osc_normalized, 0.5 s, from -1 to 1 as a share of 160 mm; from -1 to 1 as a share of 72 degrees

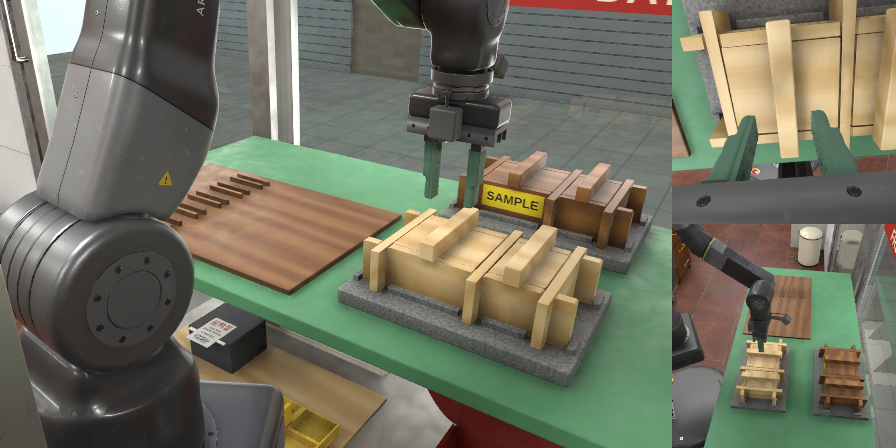R 379 -308 152, -1 0 -100, -50 -87 0, 42. Base. Camera -330 -223 431, 90 7 -42, 8 -100 1

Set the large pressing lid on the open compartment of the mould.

[-0.372, 0.361, 0.410, 0.000, 0.000, 0.000, 0.23, 0.000, 0.000, 0.000]
